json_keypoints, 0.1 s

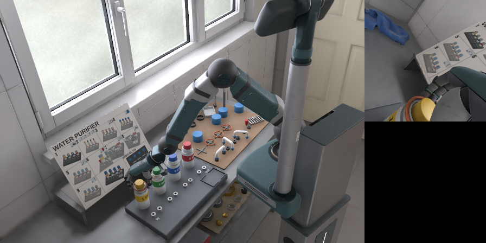R 414 460 150, 6 8 -99, 63 77 10, 51, tips 14 13 124, 21 79 125, 4 79 125. Base. Camera -541 889 1166, 67 -47 -57, -61 -79 -6
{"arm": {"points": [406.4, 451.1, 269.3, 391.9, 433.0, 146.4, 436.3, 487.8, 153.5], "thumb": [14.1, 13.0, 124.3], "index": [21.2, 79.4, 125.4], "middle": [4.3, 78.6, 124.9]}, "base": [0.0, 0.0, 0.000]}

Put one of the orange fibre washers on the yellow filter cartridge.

{"arm": {"points": [412.5, 459.6, 261.7, 396.1, 439.2, 141.3, 431.2, 482.5, 142.1], "thumb": [14.4, 23.3, 123.3], "index": [20.9, 75.5, 125.2], "middle": [4.1, 72.5, 124.4]}, "base": [-0.2, 0.0, 0.000]}
